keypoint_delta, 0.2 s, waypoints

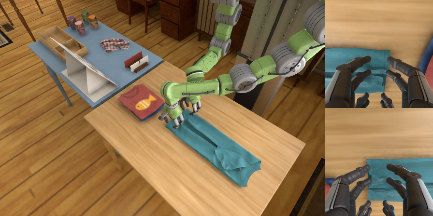R 119 920 731, -3 100 -4, 71 0 -70, 36, tips 18 -26 146, 18 26 147, -18 26 146, -18 -26 147. L 24 921 648, 4 100 4, -71 0 70, 36, tips 18 26 147, 18 -26 147, -18 -26 147, -18 26 147. Base. Camera 972, -3 78 63, 100 4 0

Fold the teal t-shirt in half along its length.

R500501500497500503503500496t500499501i500500500m500500500r500500500 L500501500497500503503500496i500500500m500500500r500500500 B500500500
